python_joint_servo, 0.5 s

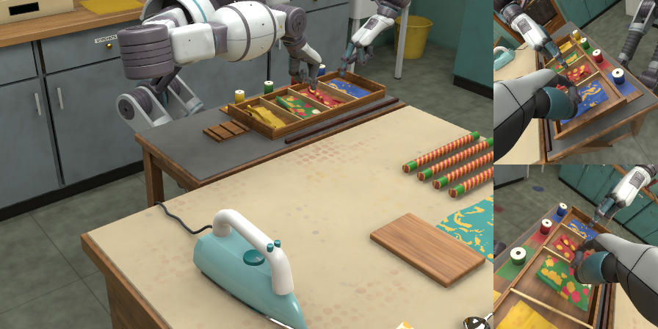R joints -29 118 76 141 100 -58 9, 476 -110 68, -6 -13 -99, 34 93 -15, 0, tips 44 96 117, 40 136 149, 7 49 80. L joints 137 57 -92 118 123 -74 -52, 574 148 77, 3 10 -99, 35 93 10, 0, tips 45 -96 117, 40 -136 150, 7 -50 80. Torso joints 275. Base. Camera 1220 -1619 808, -45 73 -51, 85 53 0
right.servo_j([-0.500, 2.063, 1.330, 2.453, 1.753, -1.015, 0.149])
right.gripper.move(0.000)
right.move_thumb(0.044, 0.096, 0.117)
right.move_index(0.040, 0.136, 0.149)
right.move_middle(0.007, 0.049, 0.080)
left.servo_j([2.395, 0.999, -1.601, 2.060, 2.150, -1.296, -0.914])
left.gripper.move(0.000)
left.move_thumb(0.045, -0.096, 0.117)
left.move_index(0.040, -0.136, 0.150)
left.move_middle(0.007, -0.050, 0.080)
torso.move(0.275)
base.move(0.000, 0.000, 0.000)

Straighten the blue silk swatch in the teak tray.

right.gripper.move(0.001)
left.servo_j([2.341, 1.029, -1.616, 2.051, 2.111, -1.282, -0.970])
left.move_thumb(0.045, -0.096, 0.118)
